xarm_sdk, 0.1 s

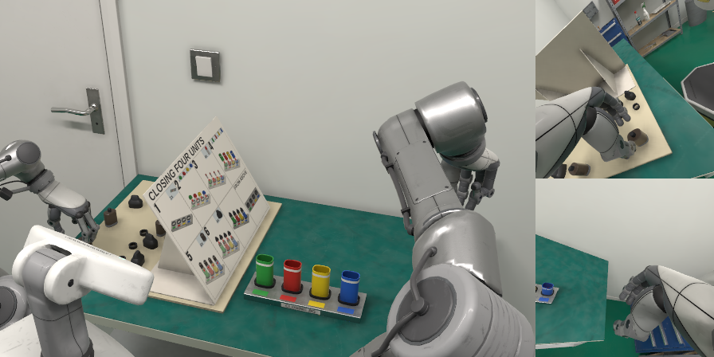R 624 -248 411, 0 0 -100, 100 0 0, 39, tips 14 23 134, 25 78 135, 6 78 135, -11 43 72. L 373 569 81, 0 0 -100, -54 84 0, 37, tips 14 -24 134, 26 -77 135, 7 -78 135, -11 -44 71. Base. Camera -204 -595 959, 64 59 -50, 68 -73 0
right.set_servo_cartesian([623.7, -247.8, 411.3, -179.8, 0.1, 90.1])
right.set_gripper_position(318)
right.move_thumb(14.1, 23.2, 133.8)
right.move_index(25.3, 78.1, 135.4)
right.move_middle(6.4, 78.2, 135.5)
right.move_ring(-10.8, 43.1, 71.5)
left.set_servo_cartesian([373.3, 569.2, 81.0, 180.0, -0.1, -147.0])
left.set_gripper_position(303)
left.move_thumb(14.2, -24.3, 134.2)
left.move_index(25.8, -77.4, 135.2)
left.move_middle(6.9, -77.5, 134.8)
left.move_ring(-10.7, -43.6, 71.0)
base.move(0.0, 0.0, 0.0)

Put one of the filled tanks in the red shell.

right.set_servo_cartesian([623.6, -247.6, 411.5, -179.8, 0.1, 90.1])
right.move_thumb(13.7, 23.1, 133.8)
right.move_index(25.3, 78.0, 135.4)
right.move_middle(6.4, 78.1, 135.4)
right.move_ring(-10.8, 43.1, 71.6)
left.set_servo_cartesian([373.0, 569.4, 63.8, 180.1, 0.0, -146.0])
left.move_thumb(14.1, -23.9, 134.2)
left.move_index(25.8, -76.9, 135.2)
left.move_middle(6.9, -78.3, 134.8)
left.move_ring(-11.2, -43.9, 70.2)
base.move(0.2, -0.1, 0.0)
